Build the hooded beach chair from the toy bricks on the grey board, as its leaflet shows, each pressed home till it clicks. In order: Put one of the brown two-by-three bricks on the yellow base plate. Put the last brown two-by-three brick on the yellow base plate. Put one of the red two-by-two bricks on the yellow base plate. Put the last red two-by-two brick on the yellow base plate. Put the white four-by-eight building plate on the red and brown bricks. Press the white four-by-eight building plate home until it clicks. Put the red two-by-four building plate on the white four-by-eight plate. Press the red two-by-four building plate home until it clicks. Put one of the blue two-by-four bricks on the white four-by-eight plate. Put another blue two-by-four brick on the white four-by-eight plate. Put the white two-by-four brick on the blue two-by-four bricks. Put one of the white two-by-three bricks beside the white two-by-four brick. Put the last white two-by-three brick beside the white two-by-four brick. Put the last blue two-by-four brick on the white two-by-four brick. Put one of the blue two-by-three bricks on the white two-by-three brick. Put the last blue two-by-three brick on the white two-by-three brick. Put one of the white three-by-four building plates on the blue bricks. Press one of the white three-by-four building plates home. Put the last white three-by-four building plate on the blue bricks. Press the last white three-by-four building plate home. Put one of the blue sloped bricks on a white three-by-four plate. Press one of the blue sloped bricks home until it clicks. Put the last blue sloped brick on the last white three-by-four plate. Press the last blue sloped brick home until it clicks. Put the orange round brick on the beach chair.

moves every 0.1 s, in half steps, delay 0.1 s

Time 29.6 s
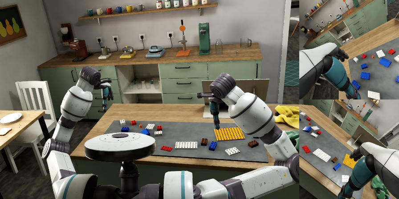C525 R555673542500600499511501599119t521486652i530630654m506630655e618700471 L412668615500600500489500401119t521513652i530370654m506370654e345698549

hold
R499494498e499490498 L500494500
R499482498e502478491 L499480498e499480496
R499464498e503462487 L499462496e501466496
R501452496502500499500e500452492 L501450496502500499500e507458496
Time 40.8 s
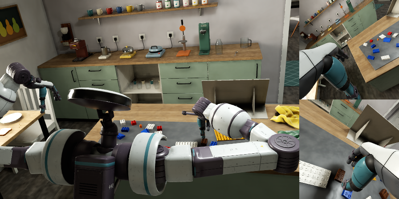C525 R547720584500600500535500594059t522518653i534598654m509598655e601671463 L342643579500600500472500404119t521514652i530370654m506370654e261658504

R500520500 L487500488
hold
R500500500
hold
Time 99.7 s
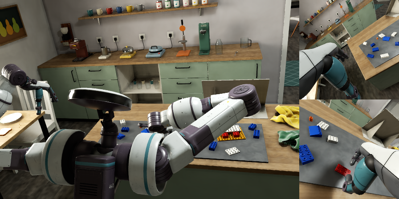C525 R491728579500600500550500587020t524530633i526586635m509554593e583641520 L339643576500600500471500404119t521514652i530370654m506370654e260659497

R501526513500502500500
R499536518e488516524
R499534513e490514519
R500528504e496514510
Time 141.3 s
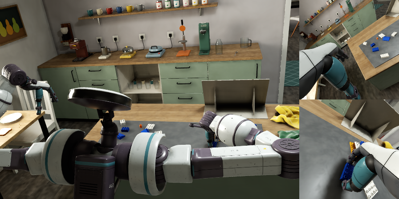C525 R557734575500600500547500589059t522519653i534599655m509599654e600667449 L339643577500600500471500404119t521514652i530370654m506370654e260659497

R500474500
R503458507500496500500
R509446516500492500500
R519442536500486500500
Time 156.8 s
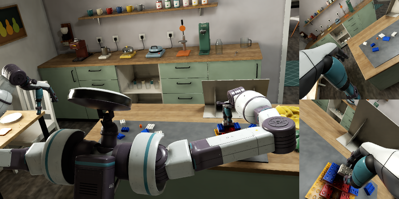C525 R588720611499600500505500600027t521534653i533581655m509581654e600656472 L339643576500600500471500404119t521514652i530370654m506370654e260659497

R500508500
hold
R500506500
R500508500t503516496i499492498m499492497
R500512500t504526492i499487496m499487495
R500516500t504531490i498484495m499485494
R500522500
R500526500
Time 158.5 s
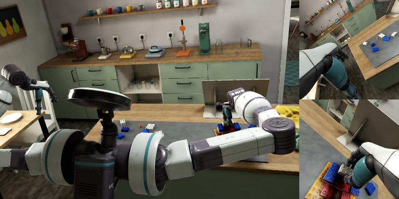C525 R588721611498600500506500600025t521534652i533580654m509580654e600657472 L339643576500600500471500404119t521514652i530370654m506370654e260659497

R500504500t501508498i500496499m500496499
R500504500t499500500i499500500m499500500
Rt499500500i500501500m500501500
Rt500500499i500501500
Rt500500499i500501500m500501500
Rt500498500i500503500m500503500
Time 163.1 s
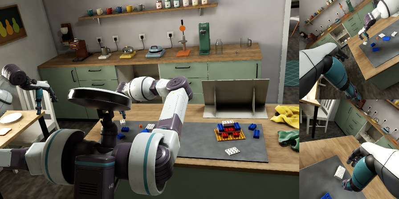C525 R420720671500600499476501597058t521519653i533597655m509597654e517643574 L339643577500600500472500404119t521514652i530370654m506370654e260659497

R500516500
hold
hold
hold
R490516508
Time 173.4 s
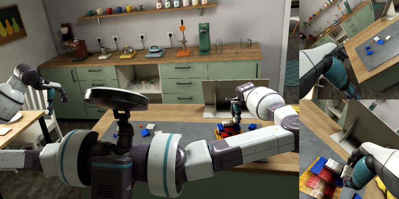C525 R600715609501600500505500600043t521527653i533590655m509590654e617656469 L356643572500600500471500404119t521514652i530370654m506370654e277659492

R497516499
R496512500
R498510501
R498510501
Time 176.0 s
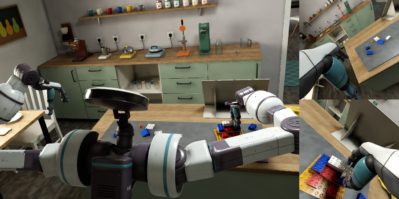C525 R599721608501600500505500600046t521525653i533591654m509591654e617657470 L356643572500600500471500404119t521514652i530370654m506370654e277659492

Rt500496500i500504500m500504500
hold
Ri500501500m500501500
R498498501
R500492500t501500500
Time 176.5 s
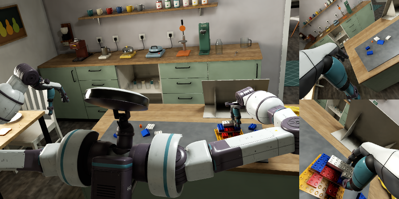C525 R599721608501600499505500600053t520521653i533595654m509595654e617657469 L356643572500600500471500404119t521514652i530370654m506370654e277659492

R500482500
R500474500
R496468502501502502500e498484501
R484460502501508502500
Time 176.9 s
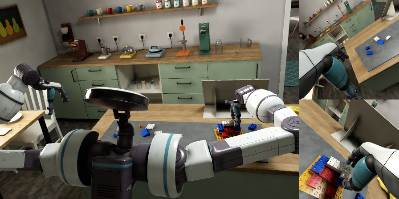C525 R599717608501600500506500600053t521521653i533595654m509595654e617656469 L356643572500600500471500404119t521514652i530370654m506370654e277659492

R467452503500514500500t500499500i500501500
R438458506500520500500
R411468510500526500500
R391488512498532501500e488470555
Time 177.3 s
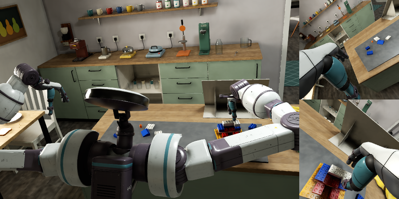C525 R592708609500600500515500599054t521521653i533595654m508595654e616653471 L356643571500600500471500404119t521514652i530370654m506370654e277658492

R380500512498536501500e483466570
R378504513500540500500m501500500e476468585
R378506513500542500500e469468599
R378508513498544501500e456462615
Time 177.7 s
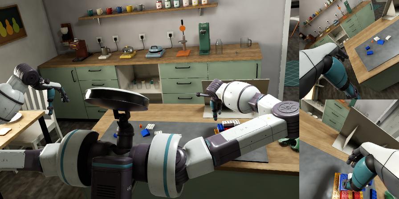C525 R564707612500600500545500589054t521521653i533596654m509595654e611645491 L356643572500600500472500404119t521514652i530370654m506370654e277659492

R376510514498546501500e444462627
R376508514497546499500e433464631
R376508514497546499500e423472633
R376508514498546501500e411476631
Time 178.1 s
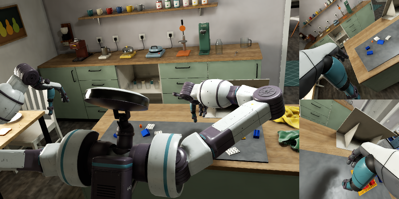C525 R538709614500600500573500568054t521521653i533595654m509595654e597638518 L356643572500600500472500404119t521514652i530370654m506370654e277659492

R377510511498546501500e401480627
R377508511497546499500e392486622
R373508513497544499500e374458610
R373510513498542501500e359434594
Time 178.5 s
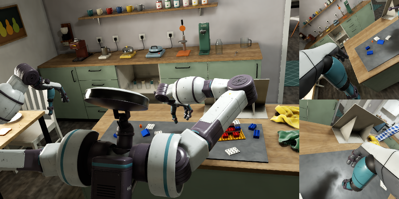C525 R511710617500600501592500539054t521521653i533596654m509595654e574632543 L356643572500600500472500404119t521514652i530370654m506370654e277659492

R378508513498538501500e357434578
R390516510498532501500e369456564
R404524509498528501500e393494556
R428534508498522501500e424520546
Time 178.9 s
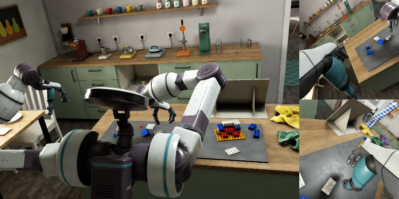C525 R489713619500600500599500515054t521521653i533596654m509595654e552622555 L356643572500600500472500404119t521514652i530370654m506370654e277658492

R453540506500516500500
R476538504500510500500
R491530499
R497514499
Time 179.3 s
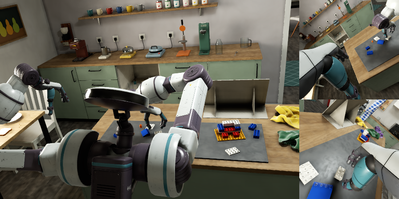C525 R477722620501600500600499501054t521521653i533596654m509595654e539628563 L356643572500600500471500404119t521514652i530370654m506370654e277658492

R500504500501500502500
hold
R502502499
R503504501
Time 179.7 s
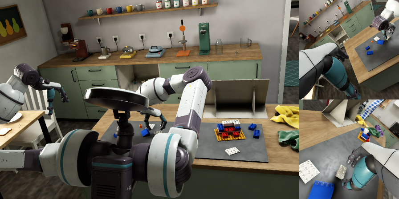C525 R477723620500600500600500501054t521521653i533596654m509595654e539629563 L356643571500600500471500404119t521514652i530370654m506370654e277658492

R510516509500502500500
R518528517
R517532515500502500500
R509528507
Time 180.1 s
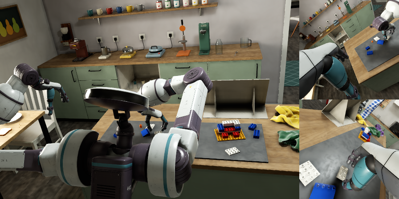C525 R479727622500600500600500500054t521521653i533596654m509595654e540632564 L356643571500600500471500404119t521514652i530370654m506370654e277658492

R503524501
R500522500
R498518501
R500512500t500502500i500499500m500499500
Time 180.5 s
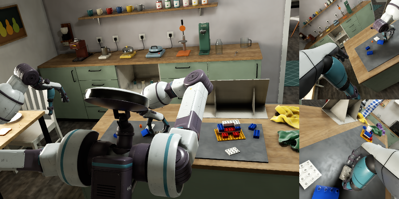C525 R480732623500600500600500500054t521521653i533596654m509595654e540635565 L356643571500600500471500404119t521514652i530370654m506370654e277658492

R500506500t500505500i500495500m500495500
Rt500508500i500492500m500492500
Rt500505500i500494500m500496500
Rt500498500i500499500m500501500
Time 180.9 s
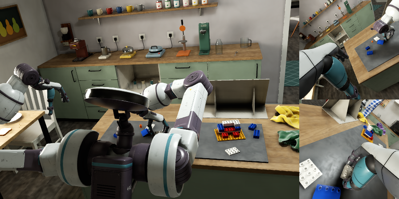C525 R480733623500600500600500500045t521525653i534590655m510590654e540635565 L356643572500600500471500404119t521514652i530370654m506370654e277658492

Rt501504499i500499499m499498499
Rt501510498i500496499m499495499
Rt501515498i499494499m499493499
R500498500t501513498
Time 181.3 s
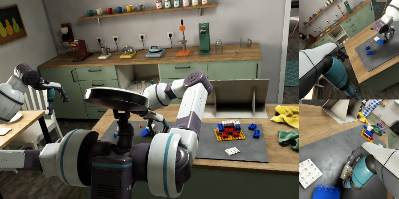C525 R480733623500600500600500500044t521526653i534590654m509590654e540635565 L356643572500600500471500404119t521514652i530370654m506370654e277658492

R500486500t501513498i499493499m500493498
R503470501
R513452499500494500500
R526440496500486500500
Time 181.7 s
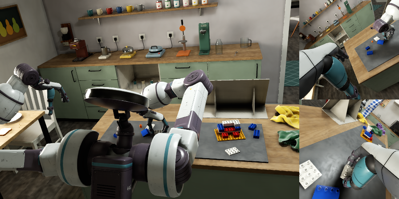C525 R480730623500600500600500500043t522526653i533590654m509589654e540634565 L356643572500600500471500404119t521514652i530370654m506370654e277658492

R553438491500476500500e554450457
R579444487500466500500
R604456484500456500500
R616468483500450500500
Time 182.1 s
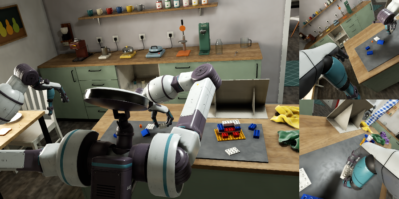C525 R494716621500600500598500522043t522526653i533590654m509589654e558623551 L356643572500600500471500404119t521514652i530370654m506370654e277659492

R621478483500446500500e624486395
R620482481502444499500e621494384
R615482481502442499500e618510376
R614484482500442500500e613524370
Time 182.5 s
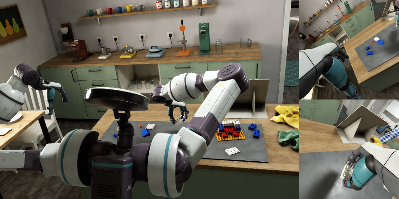C525 R517712618500600500584500555043t522526653i533590654m509589654e578621533 L356643572500600500471500404119t521514652i530370654m506370654e277659492

R616484483500444500500e603532365
R619486484501444502500e591542363
R619484484503444501500e579548364
R619484484503448501500e572576374
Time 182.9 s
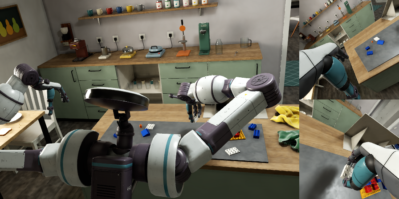C525 R541709614501600499552501585043t522526653i533590654m509589654e600627505 L356643572500600500471500404119t521514652i530370654m506370654e277659491

R612490484501454502500t500513498e560596393
R609500486501460502500e542580412
R589514490500468500500
R563524491500476500500
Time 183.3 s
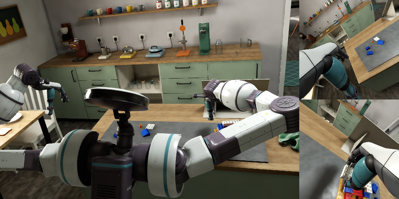C525 R568707610500600500515500599043t521526653i533589654m509589654e614646479 L357643571500600500471500404119t521514652i530370654m506370654e277659492

R535530496500486500500
R516530498501494502500
R503518501
R500506500500500500500
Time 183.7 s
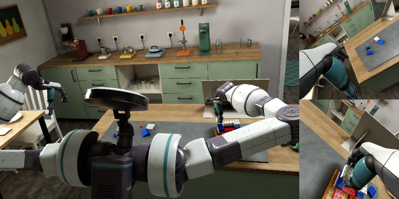C525 R575712610500600500506500600043t521526653i533589654m509589654e615649476 L356643572500600500472500404119t521514652i530370654m506370654e277659492

R500500500
hold
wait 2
R498500501
hold
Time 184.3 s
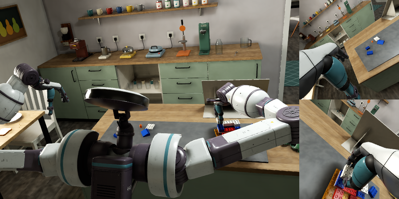C525 R575713610500600500506500600043t521526653i533589654m509589654e615649476 L356643572500600500471500404119t521514652i530370654m506370654e277659492

hold
hold
R503502501499498498500
R504506500497498499500
R504512500
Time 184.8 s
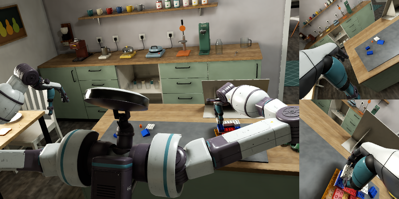C525 R575714610500600499505501600043t521526653i533589654m509589654e615649476 L356643571500600500471500404119t521514652i530370654m506370654e277659492

R503516501
R503518501
R500518500
R502516499
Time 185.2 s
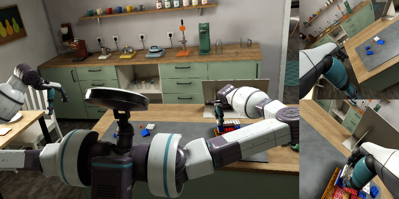C525 R575717610500600499505501600043t521526653i533589654m509589654e615650477 L356643572500600500471500404119t521514652i530370654m506370654e277659492

R504514498
R502510499e499498503
R500508500e499496503
R501508502e499496503
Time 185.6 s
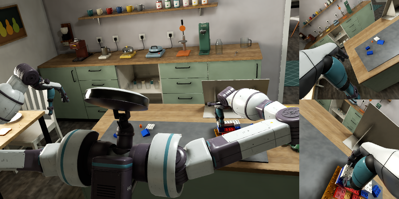C525 R576719610500600499505501600043t521526653i533589654m509589654e615651477 L356643572500600500471500404119t521514652i530370654m506370654e277659492

R500510500e499498503
R500506500e500500500
Re500502500
hold
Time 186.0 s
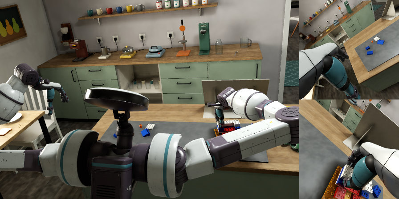C525 R576720610500600499505501600043t520526653i533589654m509589654e615650477 L356643571500600500471500404119t521514652i530370654m506370654e277659492

hold
R500512500t501517497i500492499m500492498
R500518500t502527493i499487497m500487496
R502524499t503532491i499485497m499485495
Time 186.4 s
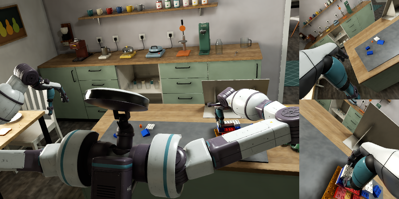C525 R576720610500600499505501600042t520526653i534589654m509589654e615651477 L356643571500600500471500404119t521514652i530370654m506370654e277659492

R502528499t503533491i498484496m499484495
hold
R500522500t504532491
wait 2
R502516499
R502510499
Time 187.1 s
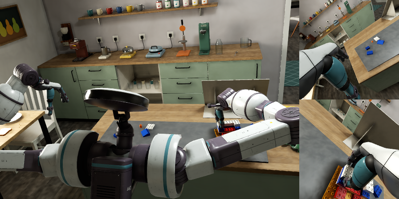C525 R576721610500600499505501600041t520527653i533588654m509589654e615651477 L356643571500600500471500404119t521514652i530370654m506370654e277659492

R501506502
R500502500t503525494i499488498m500488497
Rt501509498i500496499m500496499
Rt500499500i500500499m500500499
